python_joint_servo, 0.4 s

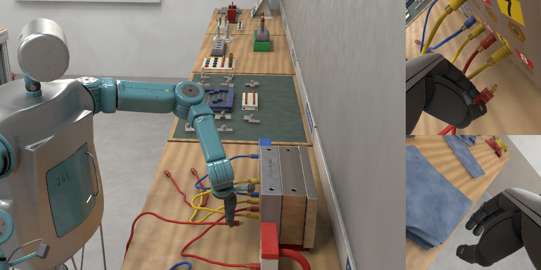R joints 42 114 -55 141 55 -79 114, 273 -505 238, 0 0 -100, 34 -94 0, 27, tips 15 26 124, 21 68 125, 4 68 125. L joints 88 35 -114 89 72 -89 166, 478 286 81, 13 -12 -98, 25 -96 15, 9, tips 16 -36 122, 17 -62 125, 4 -59 124. Torso joints 402. Base. Camera 859 -1085 981, -30 87 -40, 95 33 0
right.servo_j([0.736, 1.988, -0.963, 2.453, 0.958, -1.380, 1.982])
right.gripper.move(0.027)
right.move_thumb(0.015, 0.026, 0.124)
right.move_index(0.021, 0.068, 0.125)
right.move_middle(0.004, 0.068, 0.125)
left.servo_j([1.539, 0.616, -1.991, 1.550, 1.263, -1.546, 2.890])
left.gripper.move(0.009)
left.move_thumb(0.016, -0.036, 0.122)
left.move_index(0.017, -0.062, 0.125)
left.move_middle(0.004, -0.059, 0.124)
torso.move(0.402)
base.move(0.000, 0.000, 0.000)

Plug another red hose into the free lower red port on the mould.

left.servo_j([1.541, 0.617, -1.990, 1.552, 1.264, -1.546, 2.891])
left.gripper.move(0.000)
left.move_thumb(0.019, -0.069, 0.105)
left.move_index(0.020, -0.037, 0.113)
left.move_middle(0.005, -0.049, 0.119)
